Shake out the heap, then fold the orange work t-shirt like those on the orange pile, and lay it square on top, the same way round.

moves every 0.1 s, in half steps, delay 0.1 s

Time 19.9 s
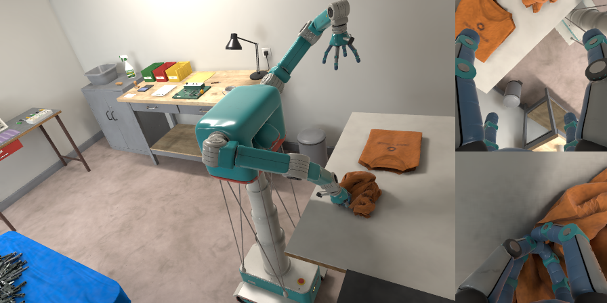C532 R570795544535592515585462535000t500509618i513500622m500518624r496500624e518691500 L591641606500600500449500414126t500573623i573500623m500427623r427500623e573622666

R485446490i496500500
R484444493i495500500e506450475
R486444492i495500500e505450476
R486446492i495500500e502454476
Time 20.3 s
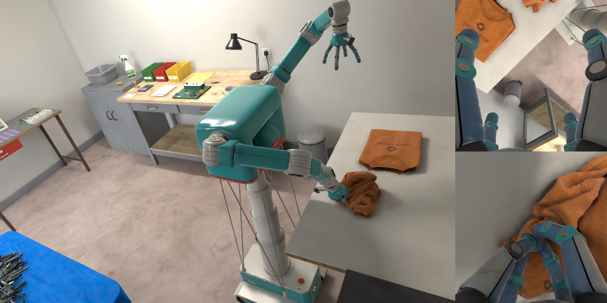C532 R568786542535593515585462535000t500508619i511500623m500519624r495500627e519683495 L591641606500600500449500414126t500573623i573500623m500427623r427500623e573622666

R488450491i495500500e500454479
R490464494t500489505i494500500r503500496
Rt500494502i491500495m500490496r511500491
Rt500492504i495500497m500494498r507500494
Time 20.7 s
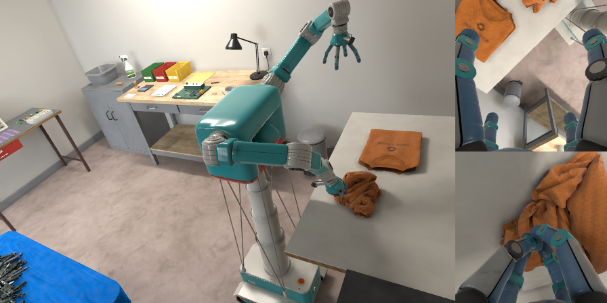C532 R565776540535593515586462535000t500508618i508500625m500518624r495500626e519674491 L591641606500600500449500414126t500573623i573500623m500427623r427500623e573622666

Rt500491505i496500497m500495498
Rt500492505i496500497m500495498
hold
R498496501i495500497r507500496
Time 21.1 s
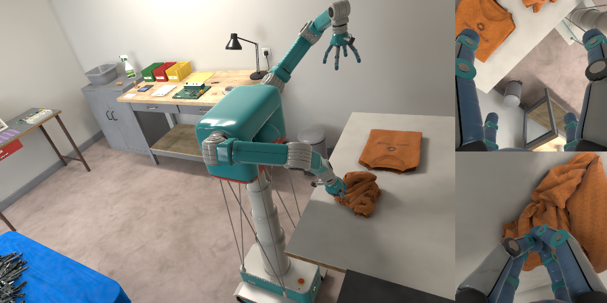C532 R565776540535593515586462535000t500508616i507500623m500517623r495500625e519674491 L591641606500600500449500414126t500573623i573500623m500427623r427500623e573622666

hold
R498496501
hold
hold
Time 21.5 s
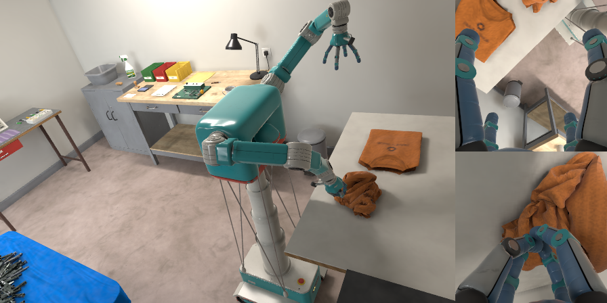C532 R565776540535593515586462535000t500508616i507500623m500517623r496500624e519673491 L591641606500600500449500414126t500573623i573500623m500427623r427500623e573622666

Rr507500496
hold
hold
hold
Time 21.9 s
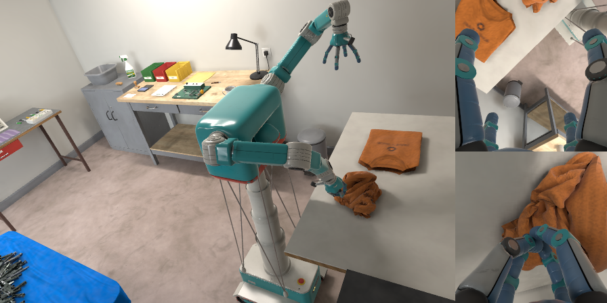C532 R565776540535593515586462535000t500508616i507500623m500516623r496500624e519673491 L591641606500600500449500414126t500573623i573500623m500427623r427500623e573622666

hold
hold
hold
hold
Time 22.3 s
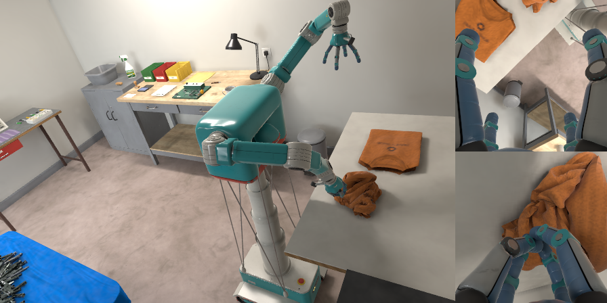C532 R565776540535593515586462535000t500508616i507500623m500516623r496500624e519673491 L591641606500600500449500414126t500573623i573500623m500427623r427500623e573622666

Rt500491506i498500499m500497499r502500499
Rt500477511i512500504m500510503r482500505
Rt500452514i549500505m500529505r445500504
Rt500431507i579500490m500543503r428500493
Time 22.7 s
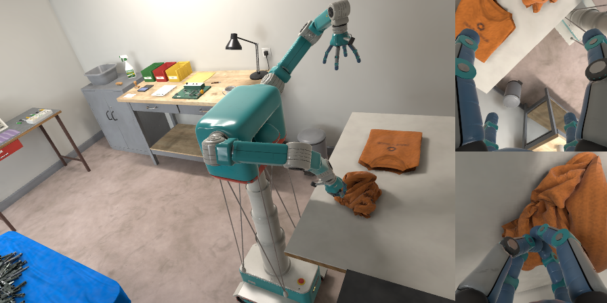C532 R565776540535593515586462535012t500496623i514500626m500521625r486500628e519673491 L591641606500600500449500414126t500573623i573500623m500427623r427500623e573622666

Rt500443497i573500481m500544498r430500481
Rm500532494r460500484
Rt500485495i518500488r481500489
Ri508500493r490500493
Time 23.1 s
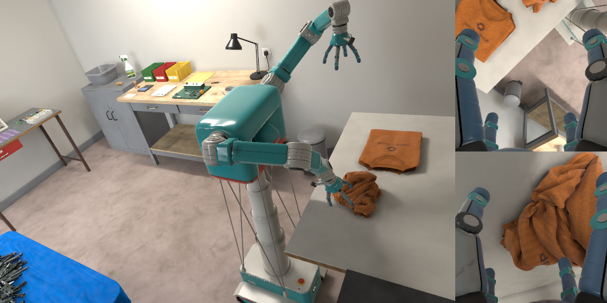C532 R565776540535593515586462535119t500433626i588500615m500565626r416500618e519673491 L591641606500600500449500414126t500573623i573500623m500427623r427500623e573622666

Rt500497499m500503499r491500493
Ri503500498r494500495e495514487
Re485534470
Re476554459
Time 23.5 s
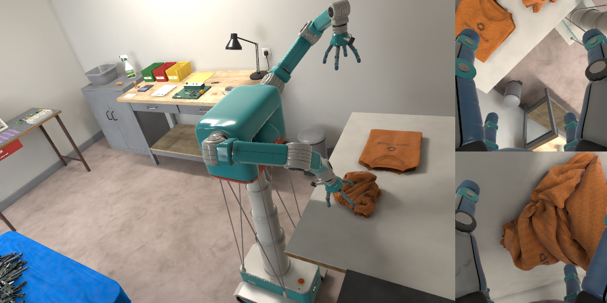C532 R565776540535593515586462535126t500427623i597500608m500573623r405500609e518677488 L591641606500600500449500414126t500573623i573500623m500427623r427500623e573622666

Re471562459
Re471564466
R500496500e467568471
R499498498e464572477
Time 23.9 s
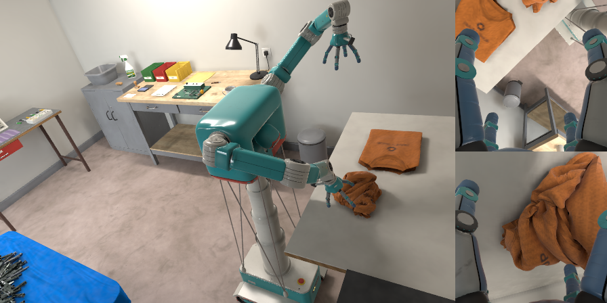C532 R565776541534593515586462536126t500427623i597500608m500573623r404500609e511690480 L591641606500600500449500414126t500573623i573500623m500427623r427500623e573622666

Re461572486
R499498498499500498500e461572493
R502502499498500501500t500509500m500491500e473554505
R506508503497502506500t500513500m500488500e494526517
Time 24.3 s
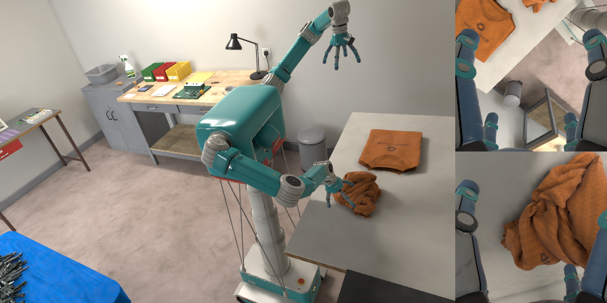C532 R565776540534593515586463536126t500427623i597500608m500572623r404500609e503704478 L591641606500600500449500414126t500573623i573500623m500427623r427500623e573622666

R510510506496502509500m500489500
R512512505496502509500t500508499m500490499
R511512503496504509500t500506500m500489500
R509514504496504509500t500506500m500489500
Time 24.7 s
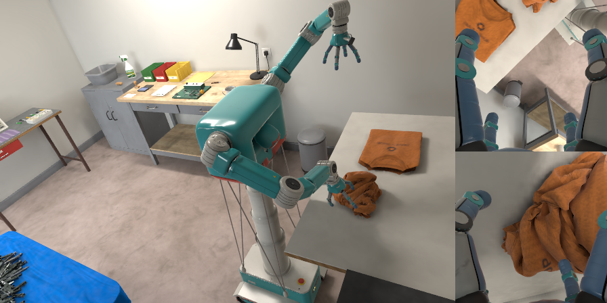C532 R568779541528595512588469535102t500442623i597500608m500557623r404500609e506705484 L591641606500600500449500414126t500573623i573500623m500427623r427500623e573622666

R509516504496502509500t500506500m500488500
R506516503496502509500t500507500m500488500
R506516503496502509500t500507500m500488500
R505518501496502509500t500508500m500488500
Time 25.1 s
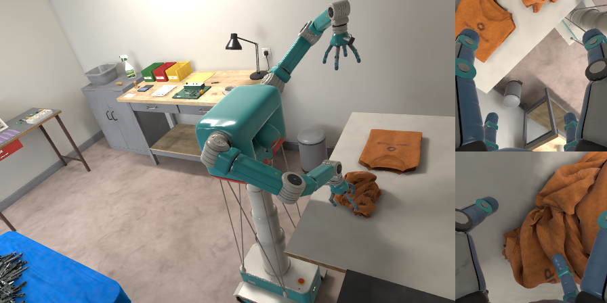C532 R569783541521597509591477534080t500450623i597500608m500543623r404500609e508706491 L591641606500600500449500414126t500573623i573500623m500427623r427500623e573622666

R505518501494502510500t500508500m500495500
R504520502494502510500t500507500m500495500
R502522503497502506500t500511500
R501524502t500507499i499500501m500487497r501500501
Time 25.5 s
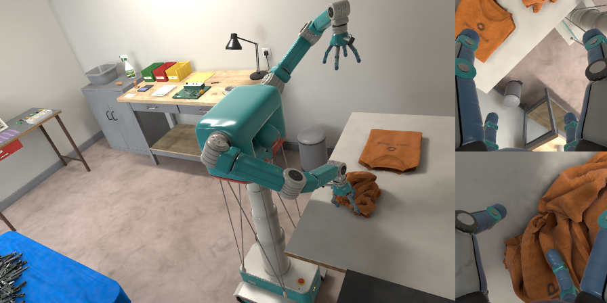C532 R571788541514599505593485533063t500459623i597500608m500535623r404500609e510708498 L591641606500600500449500414126t500573623i573500623m500427623r427500623e573622666

R501526502t500502500i499500500m500499500r500500499
R501528502500500500500t500505499m500494499r501500500
R500528500t500502500i501500499m500505501r499500499
R500524500i502500498
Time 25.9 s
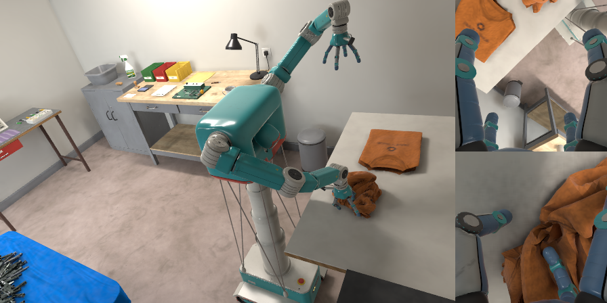C532 R571794542514599505593486533049t500466623i593500611m500529622r405500609e509711503 L591641606500600500449500414126t500573623i573500623m500427623r427500623e573622666

R500520500i502500498m500506501
R498520501i503500497
R498524501t500499502m500504501
R500526500m500504501
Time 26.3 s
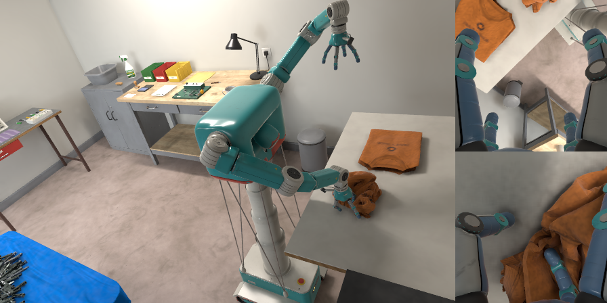C532 R571796542513599504593486533051t500468621i593500611m500532623r403500608e509711505 L590641606500600500449500414126t500573623i573500623m500427623r427500623e573622666

Rt500498503
R501526502t500497503
Rt500496504
hold
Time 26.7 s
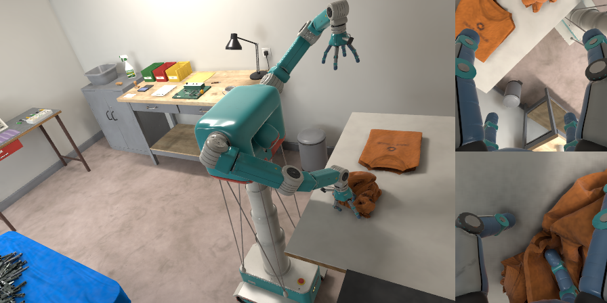C532 R571796542512599504593487533051t500469621i594500611m500533622r403500608e509711506 L590641606500600500449500414126t500573623i573500623m500427623r427500623e573622666

Rt500496504
Rt500495504m500503502
R501528502502500496500
Rt500494504
hold
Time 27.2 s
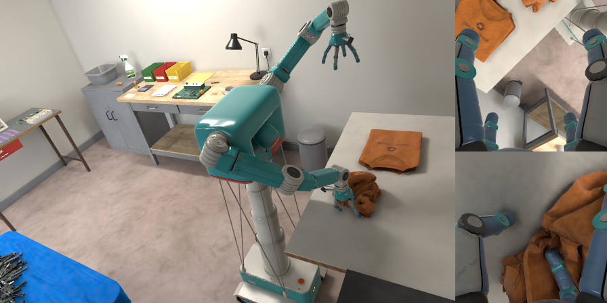C532 R571795542511599504593488534052t500469623i594500611m500534623r403500608e509711506 L590641606500600500449500414126t500573623i573500623m500427623r427500623e573622666

hold
R500524500t500501502i503500498m500498501
R500520500t500511501m500488500
Rt500511500m500487500
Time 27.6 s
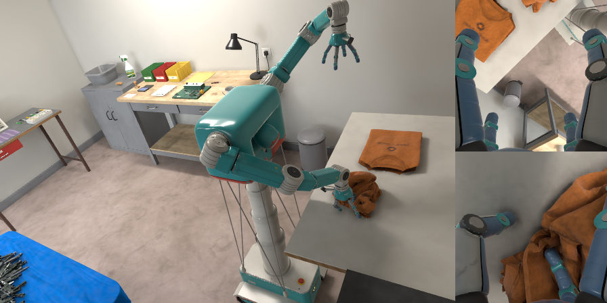C532 R571795542511599504593488534048t500469624i595500610m500531624r403500608e509711506 L590641606500600500449500414126t500573623i573500623m500427623r427500623e573622666

R501520502t500510497i499500500m500488496r502500502
Rt500520491i496500503m500473486r505500504
Rt500525485i495500504m500463475r505500504
Rt500523486i495500504m500468477r505500504
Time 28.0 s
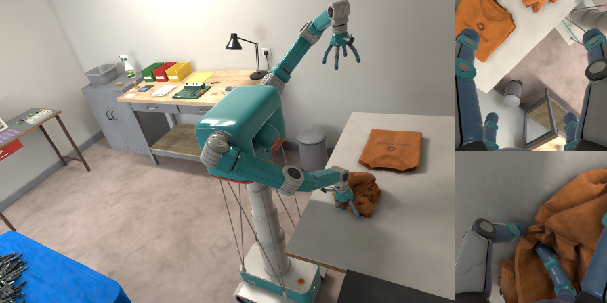C532 R572797542513599505593486533010t500488618i593500611m500511616r406500611e509712506 L591641606500600500449500414126t500573623i573500623m500427623r427500623e573622666

Rt500514491i495500504m500481488r505500504
Rt500510495i495500504m500487494r505500504
Rt500507497i494500504m500491498r506500504
Rt500507498m500494500r506500504
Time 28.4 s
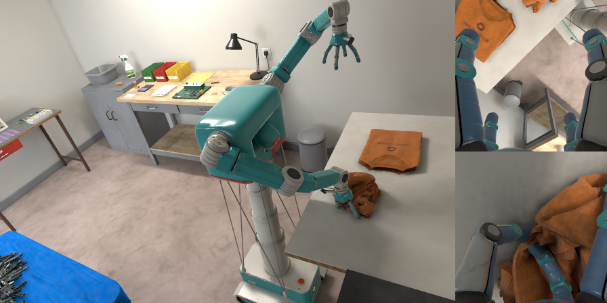C532 R571797542513599505593486533000t500490618i589500614m500504614r413500616e508712505 L591641606500600500449500414126t500573623i573500623m500427623r427500623e573622666

Rt500505500i494500504m500498502r506500504
Rt500504500i494500503m500501503r506500503
Rt500502501i494500503m500502504
Rt500501501i494500503m500503504r502500501
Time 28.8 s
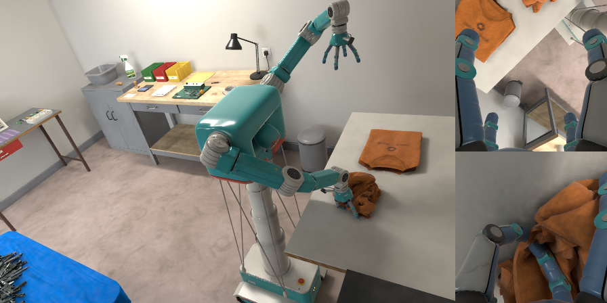C532 R571797542514599505593486533001t500491620i584500617m500505617r420500620e509712505 L591641606500600500449500414126t500573623i573500623m500427623r427500623e573622666

Rt500500502i498500502m500504504r499500499
Rt500499501i502500500r496500498
Rt500499501i505500498r493500496
Rt500507496i504500497m500491496
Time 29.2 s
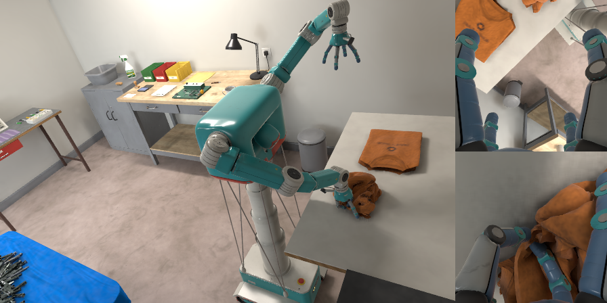C532 R572797542514599505593485533002t500492621i585500617m500507619r417500618e509712505 L591641606500600500449500414126t500573623i573500623m500427623r427500623e573622666

Rt500516489m500479485r498500499
Rt500523481i501500499m500471474r503500502
Rt500523482i501500499r505500503
Ri501500499m500472475
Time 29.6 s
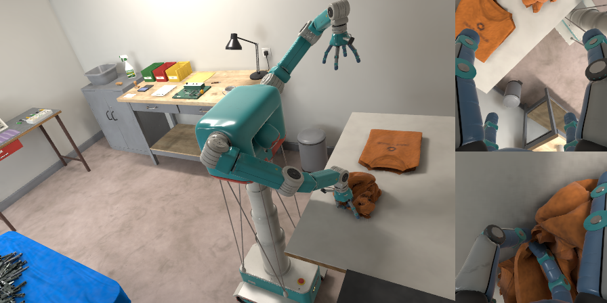C532 R571797542514599505593486533000t500493620i585500618m500505618r418500619e509712505 L591641606500600500449500414126t500573623i573500623m500427623r427500623e573622666

Rr504500502
Ri501500500r504500502
Rr504500502
Rr504500502
hold
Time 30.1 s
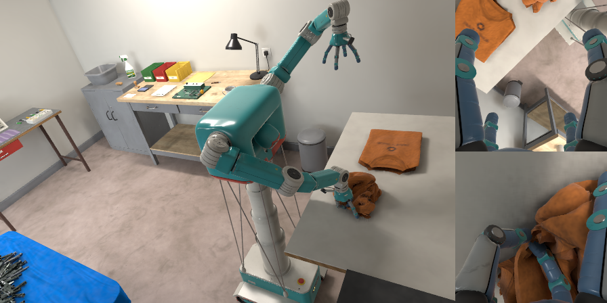C532 R571797542514599505593486533000t500493620i585500617m500505618r423500621e509712505 L591641606500600500449500414126t500573623i573500623m500427623r427500623e573622666

R497504499i498500501
R497498499
R497490499i497500502r501500500
R497480499i496500502
R497472499i497500502
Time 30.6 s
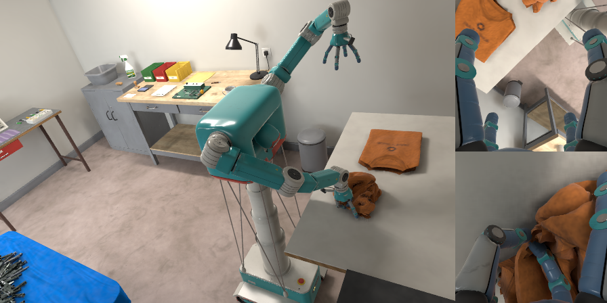C532 R571796542513599505593486533000t500492620i583500618m500505618r425500622e509711503 L591641606500600500449500414126t500573623i573500623m500427623r427500623e573622666

R497468499e507482477
R494464497i498500501
R491458496i500500499
R487452494i500500499
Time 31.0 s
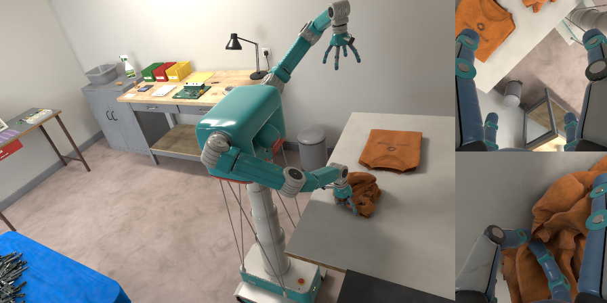C532 R570789541513599505593486533000t500493620i580500620m500505618r425500622e510707497 L591641606500600500449500414126t500573623i573500623m500427623r427500623e573622666

R485448495i499500501
R489464497i495500502
R495486499i496500502
Ri499500500
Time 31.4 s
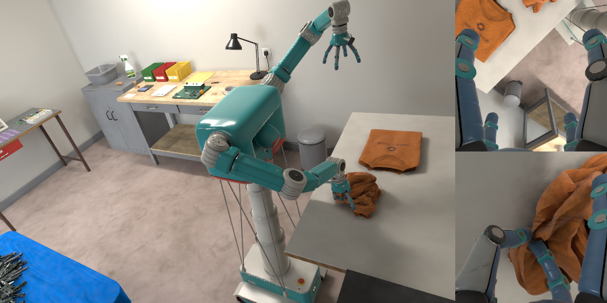C532 R568781540513599505593486533000t500493620i577500621m500505618r425500622e510704491 L591641606500600500449500414126t500573623i573500623m500427623r427500623e573622666

Ri499500500
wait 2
R498492501
R501464495501500495500
R503434489503502489500
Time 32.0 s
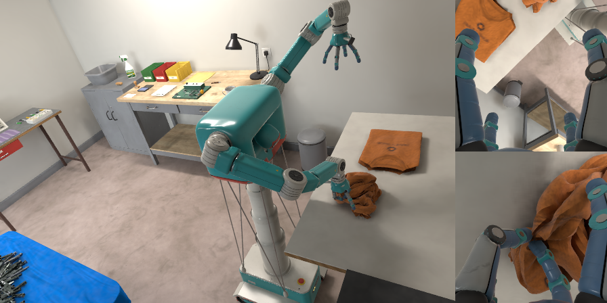C532 R568780540513599505593486533000t500493620i575500622m500505618r425500622e510704491 L591641606500600500449500414126t500573623i573500623m500427623r427500623e573622666

R504420486505502488500e497462451
R504420486505500488500e497460455
R505418488505500488500e496460458
R503420489505502488500
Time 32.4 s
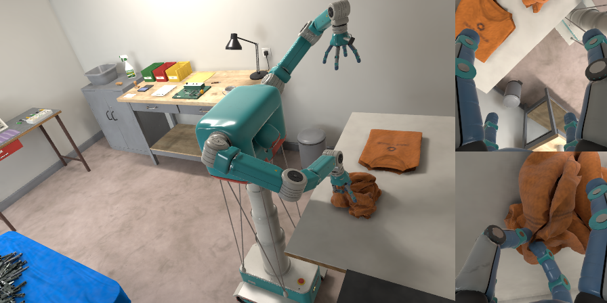C532 R569763537523597508592476532000t500493620i575500622m500505618r425500622e509695479 L591641606500600500449500414126t500573623i573500623m500427623r427500623e573622666

R502420487505502488500
R504420486505502488500
R505422488505502488500
R505420488505500488500
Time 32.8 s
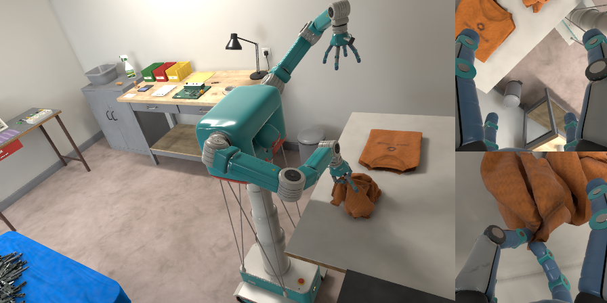C532 R570747534531594511590467530000t500493620i575500622m500505618r425500622e507687472 L591641606500600500449500414126t500573623i573500623m500427623r427500623e573622666

R502420487503500489500
R502420487503502489500
R505420488505502488500e491460477
R505420488504500486500e488462475
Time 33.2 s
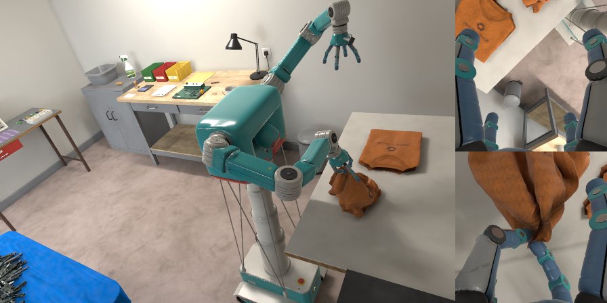C532 R572730531539591513587458528000t500493620i575500622m500505618r425500622e505680467 L591641606500600500449500414126t500573623i573500623m500427623r427500623e573622666

R502420487504500486500e487466478
R502420487505502488500e489464481
R505420488505502488500
R503420489504502486500
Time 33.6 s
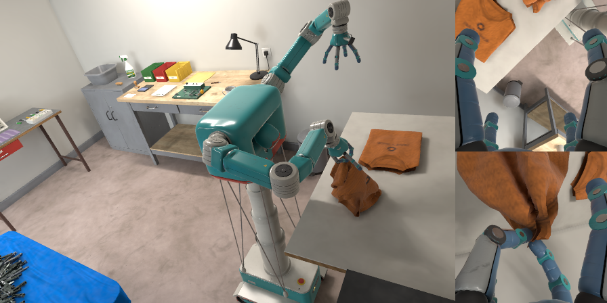C532 R573713528548586515582449526000t500493620i575500622m500506618r425500622e503672462 L591641606500600500449500414126t500573623i573500623m500427623r427500623e573622666

R504420486502502487500
R504420486502502487500
R502422487504502486500
R503420489504502486500
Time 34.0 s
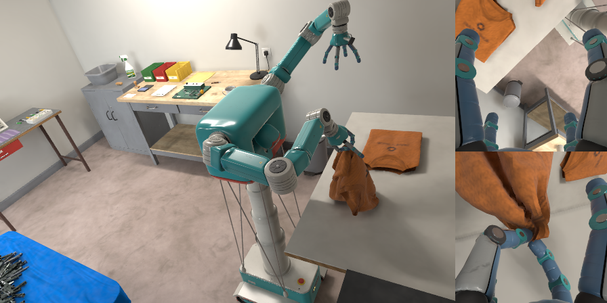C532 R574696526557581516577441523000t500493620i575500622m500506618r425500622e500665460 L591641606500600500449500414126t500573623i573500623m500427623r427500623e573622666

R503420489504502486500
R502420487504504486500
R502420487502504487500
R503420489502502487500
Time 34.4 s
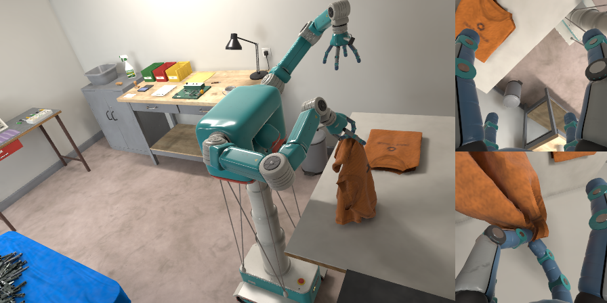C532 R575681523564575517572434520000t500493620i575500622m500506618r425500622e498660458 L591641606500600500449500414126t500573623i573500623m500427623r427500623e573622666

R505420488504502486500e488464495
R505422488504502486500
R502420487504502486500
R502420487504502486500
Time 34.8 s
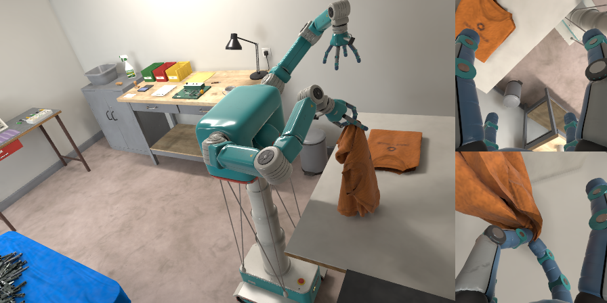C532 R577662520572567517565426518000t500493620i575500622m500506618r425500622e496651458 L591641606500600500449500414126t500573623i573500623m500427623r427500623e573622666

R503420489504504486500
R503420489504504486500
R503420489504502486500
R503420489502502487500
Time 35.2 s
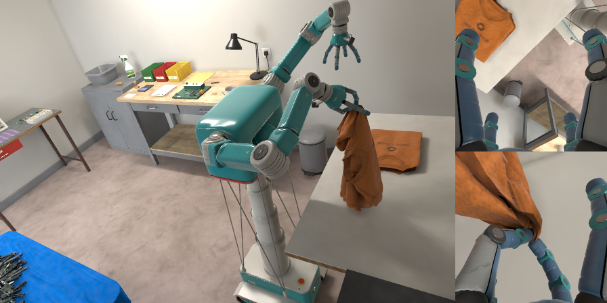C532 R578645517578560517558420514000t500493620i575500622m500506618r425500622e494645458 L591641606500600500449500414126t500573623i573500623m500427623r427500623e573622666

R502422487502502487500
R503420489504502486500
R503422489504502486500
R503420489504504486500
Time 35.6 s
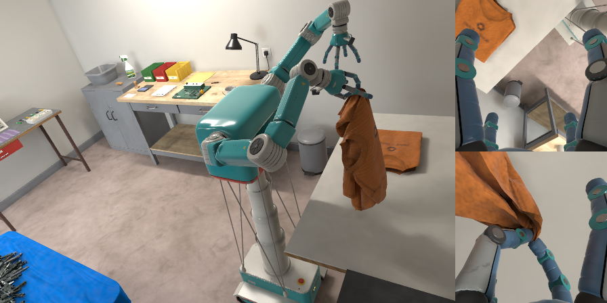C532 R579631515583553517551415512000t500493620i575500622m500506618r425500622e494641459 L591641606500600500449500414126t500573623i573500623m500427623r427500623e573622666

R503422489504504486500e494470510
R503422489504502486500e493468511
R502422487504502486500
R502420487503502485500
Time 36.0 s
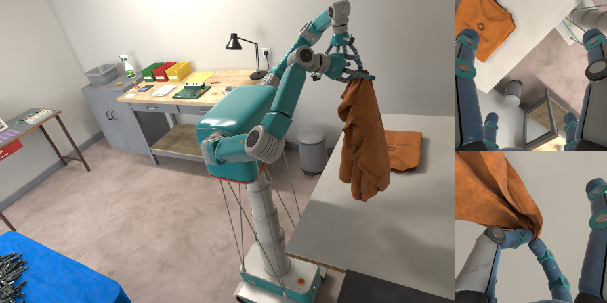C532 R581614512588544517543410509000t500493620i575500622m500506619r425500622e493634462 L591641606500600500449500414126t500573623i573500623m500427623r427500623e573622666

R503420489504504486500
R504426491502504487500
R500452496
R497482499501500497500
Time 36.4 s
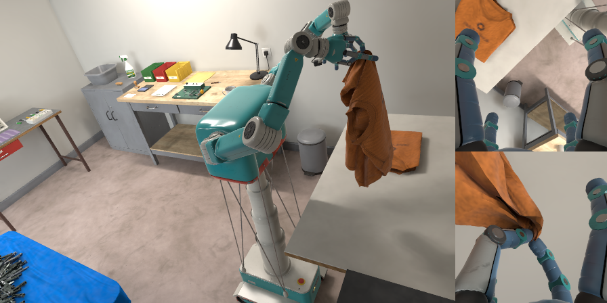C532 R582596509593534516534406506000t500493620i575500622m500506619r425500622e492627466 L591641606500600500449500414126t500573623i573500623m500427623r427500623e573622666

hold
hold
hold
E500492
